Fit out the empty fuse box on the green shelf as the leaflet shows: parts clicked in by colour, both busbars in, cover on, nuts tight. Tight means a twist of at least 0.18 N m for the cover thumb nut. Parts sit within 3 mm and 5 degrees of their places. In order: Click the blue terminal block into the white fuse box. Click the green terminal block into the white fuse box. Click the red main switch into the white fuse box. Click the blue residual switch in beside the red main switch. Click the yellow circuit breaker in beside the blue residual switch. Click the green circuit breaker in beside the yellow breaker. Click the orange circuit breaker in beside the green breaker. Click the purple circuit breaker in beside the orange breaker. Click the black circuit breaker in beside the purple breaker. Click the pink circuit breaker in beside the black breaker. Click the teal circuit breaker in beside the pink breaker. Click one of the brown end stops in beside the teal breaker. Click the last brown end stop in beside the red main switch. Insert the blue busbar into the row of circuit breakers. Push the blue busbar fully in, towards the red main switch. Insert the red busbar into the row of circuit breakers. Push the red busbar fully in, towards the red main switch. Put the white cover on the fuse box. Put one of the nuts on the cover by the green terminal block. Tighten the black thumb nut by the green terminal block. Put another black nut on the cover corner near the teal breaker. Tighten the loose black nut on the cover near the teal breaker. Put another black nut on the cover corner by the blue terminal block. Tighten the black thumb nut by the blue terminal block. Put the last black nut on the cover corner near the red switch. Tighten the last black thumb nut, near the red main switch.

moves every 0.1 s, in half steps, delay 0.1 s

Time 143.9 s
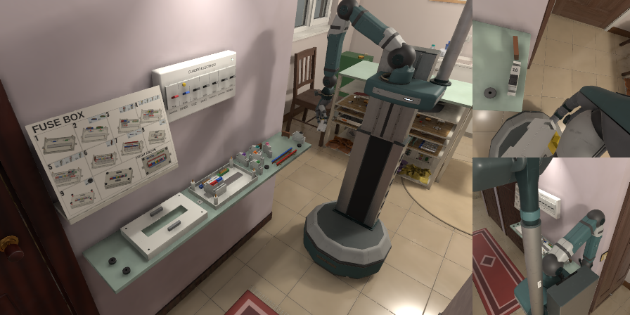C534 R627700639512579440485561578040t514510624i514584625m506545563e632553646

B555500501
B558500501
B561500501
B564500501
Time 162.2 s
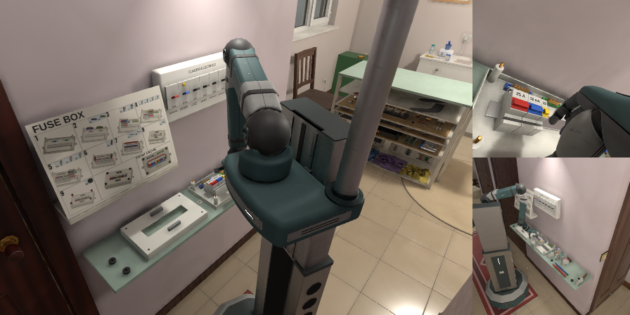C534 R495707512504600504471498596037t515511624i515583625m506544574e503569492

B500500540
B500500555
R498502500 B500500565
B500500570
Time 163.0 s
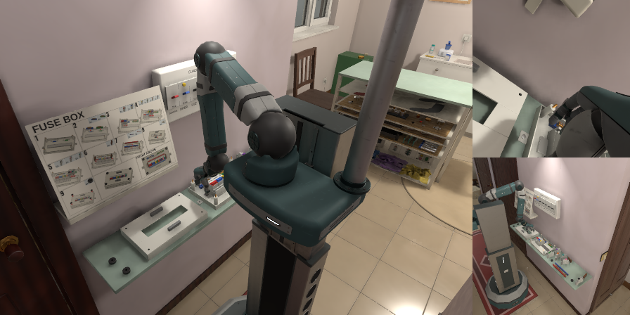C534 R467707494503600505442498581037t515511624i515583625m506544574e482569479

B500500529
B499500513
R502504500 B495500502
B487500499
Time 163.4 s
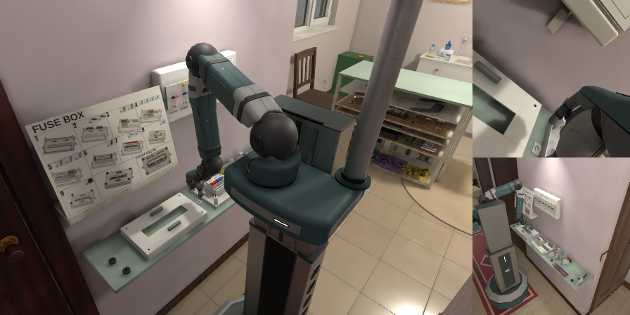C534 R462707489503600505436498577037t515511624i515583625m506544574e477569474

R502502502 B477500499
B467500499
B458500499
B450500500
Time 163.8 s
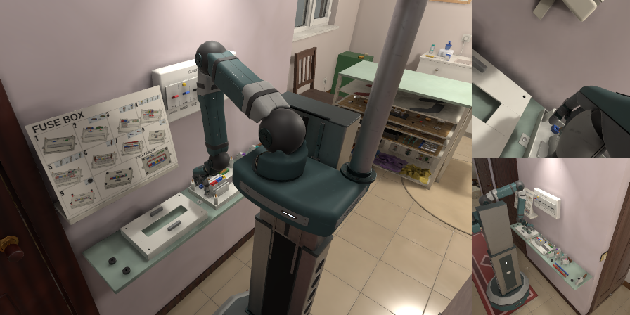C534 R470707497503600505436498577037t515511624i515583625m506544574e483569481

B443500500
B437500500
B433500500
B430500500
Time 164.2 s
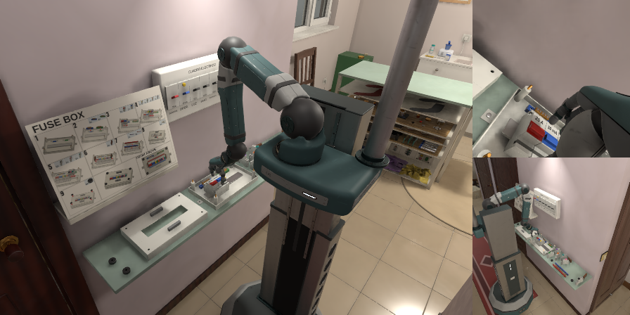C534 R487708517502600505436498577037t515511624i515583625m506544574e498569498

B429500500
B430500500
B433500500
B434500500
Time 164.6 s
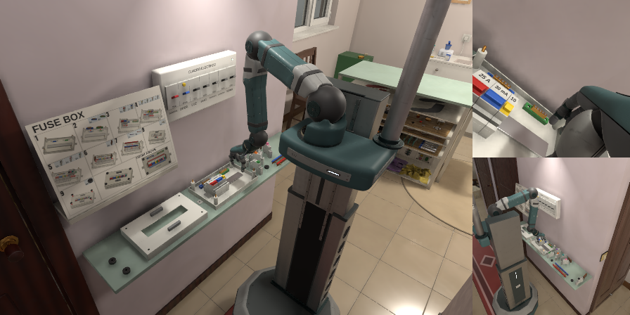C534 R508708540502600505436498577037t515511624i515583625m506544574e518569521

B438500500
B444500500
B452500500
B459500500
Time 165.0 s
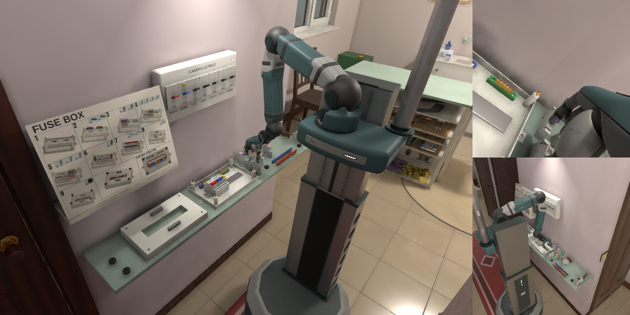C534 R526708560502600504436498577037t515511624i515583625m506544574e536568540

B468500500
B477500500
B487500500
hold
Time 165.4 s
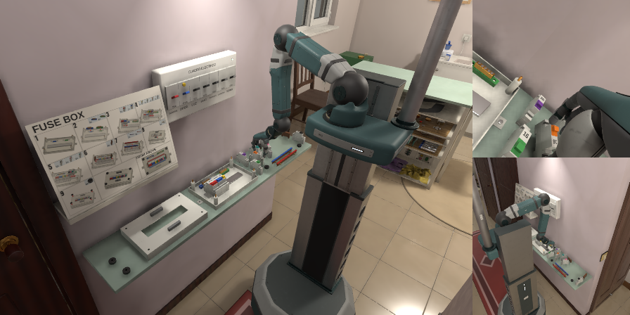C534 R534708569502600504436498577037t515511624i515583625m506544574e545568551

hold
hold
hold
hold
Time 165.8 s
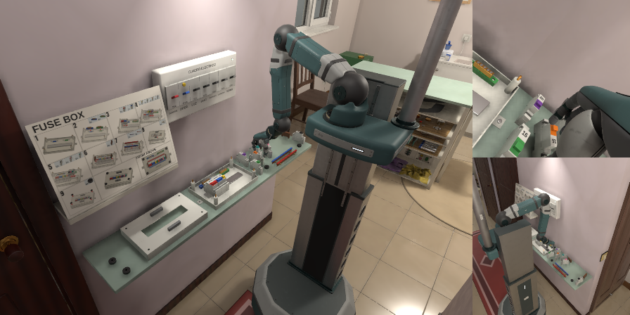C534 R534708569502600505436498577037t515511624i515583625m506544574e546568552

R470524478
R464546475500500500500
R464554475
R468548477
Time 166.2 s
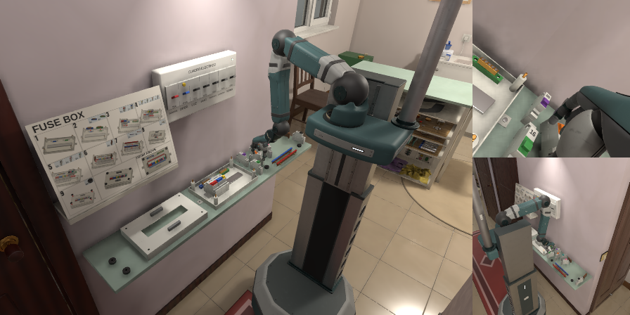C534 R532713569502600504435498576037t515511624i515583625m506544574e544573552

R474540479
R475530481
R477518481
hold
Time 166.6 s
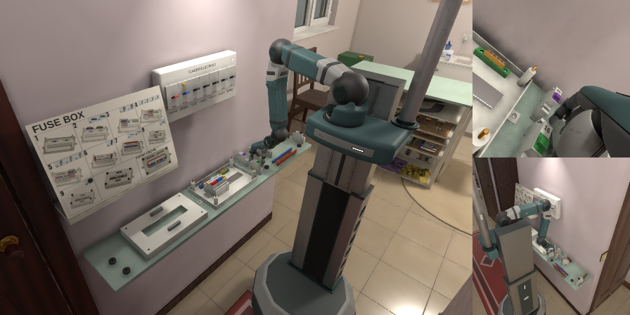C534 R532721568501600504435498576037t515511624i515583625m506544574e542582553

hold
hold
R475502481500502500500t500506500i500495500
R473500481
Ri500495500
